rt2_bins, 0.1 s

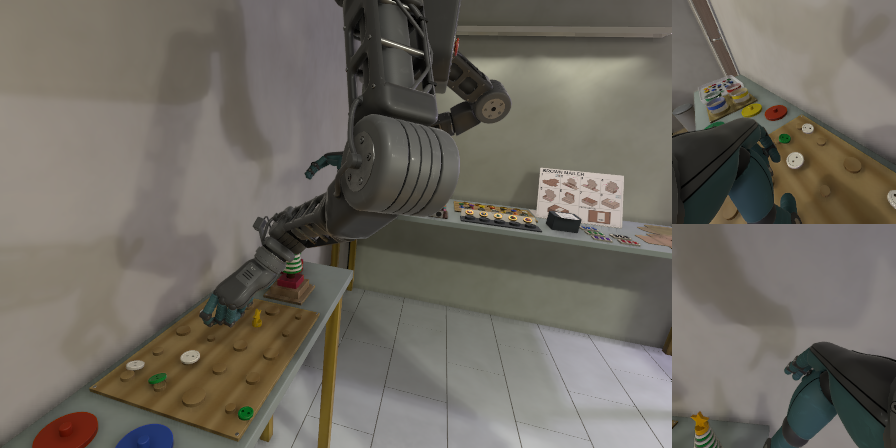R 259 -304 266, 31 52 -79, 95 -20 24, 96, tips 15 -12 123, 21 106 124, 4 106 125, -13 107 122. L 268 260 75, 32 -12 -94, -30 -95 2, 27, tips 16 -18 107, 16 -76 108, 6 -43 74, -10 -40 66. Base. Camera -83 799 479, 24 -92 -30, -96 -27 7

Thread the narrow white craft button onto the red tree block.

0 128 128 128 128 128 128 0 128 128 128 128 128 128 128 128 128 128 128 128 132 140 120 128 128 134 184 128 128 128 128 128 128 128 128 128 128 128 128 128 128 128
